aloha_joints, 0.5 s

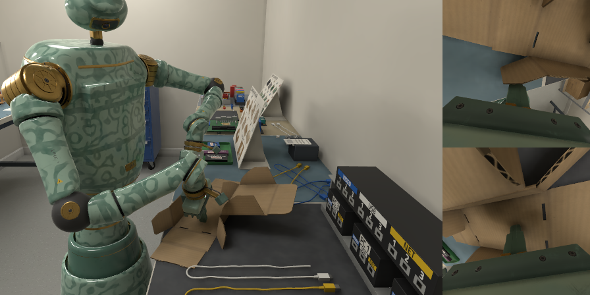R joints 35 20 -44 100 85 -108 83, 431 -52 818, 0 39 -92, 2 -92 -39, 0. L joints 77 50 -109 131 75 -66 107, 305 125 830, 0 -31 -95, 2 -95 31, 0. Torso joints 327. Base. Camera 748 -819 1340, -30 89 -34, 94 33 2
[1.345, 0.870, -1.895, 2.285, 1.315, -1.147, 1.861, 0.00, 0.619, 0.347, -0.763, 1.752, 1.478, -1.890, 1.445, 0.00, 0.327, 0.000, 0.000, 0.000]

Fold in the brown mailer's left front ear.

[1.418, 0.743, -1.864, 1.970, 1.558, -1.064, 1.587, 0.00, 0.613, 0.343, -0.765, 1.737, 1.464, -1.882, 1.431, 0.00, 0.327, 0.000, 0.000, 0.000]
